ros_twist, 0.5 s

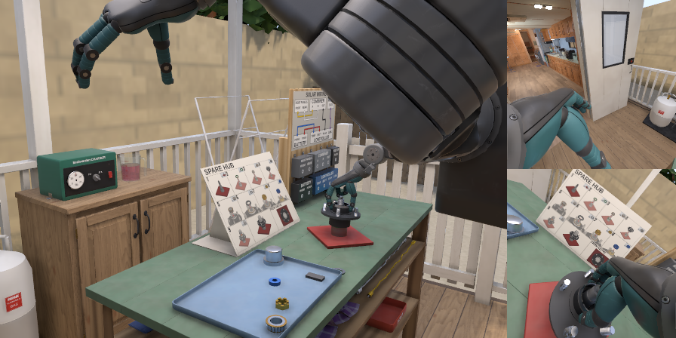R 625 -393 984, -1 0 -100, 93 37 -1, 52, tips 15 13 125, 24 79 126, 6 80 125, -10 42 56. L 335 521 1423, 48 -4 -88, -18 -98 -5, 96, tips 15 12 123, 21 -106 124, 4 -106 125, -13 -107 122. Base. Camera -222 785 1421, 73 -65 -21, -67 -75 2

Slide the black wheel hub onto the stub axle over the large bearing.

right_twist: {linear: {x: -0.003, y: 0.000, z: -0.007}, angular: {x: 0.00, y: 0.00, z: -0.02}}
right_gripper: {position: 0.037}
right_thumb: {thumb_x: 0.000, thumb_y: 0.000, thumb_z: 0.000}
right_index: {index_x: 0.000, index_y: 0.000, index_z: 0.000}
right_middle: {middle_x: 0.000, middle_y: 0.000, middle_z: 0.000}
right_ring: {ring_x: 0.000, ring_y: 0.000, ring_z: 0.000}
left_twist: {linear: {x: 0.000, y: 0.000, z: 0.000}, angular: {x: 0.00, y: 0.00, z: 0.00}}
left_gripper: {position: 0.096}
left_thumb: {thumb_x: 0.000, thumb_y: 0.000, thumb_z: 0.000}
left_index: {index_x: 0.000, index_y: 0.000, index_z: 0.000}
left_middle: {middle_x: 0.000, middle_y: 0.000, middle_z: 0.000}
left_ring: {ring_x: 0.000, ring_y: 0.000, ring_z: 0.000}
cmd_vel: {linear: {x: 0.000, y: 0.000}, angular: {z: 0.000}}
